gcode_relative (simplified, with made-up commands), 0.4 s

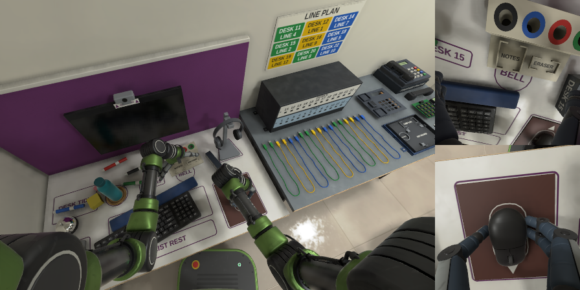R 390 -110 781, -20 -8 -98, -35 94 -1, 56, tips 0 -37 145, 12 37 147, -12 36 147. L 538 185 820, 0 1 -100, 58 -81 -1, 126, tips 0 103 127, 12 -101 130, -12 -101 130. Base. Head 0 57. Camera 103 1 1689, 54 0 -84, 0 -100 0

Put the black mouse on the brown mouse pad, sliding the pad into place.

T1 G91 G1 X0.2 Y-0.6 Z-1.3 A0.0 B0.0 C0.0 S41.3
T2 G91 G1 X0.5 Y-1.0 Z-0.4
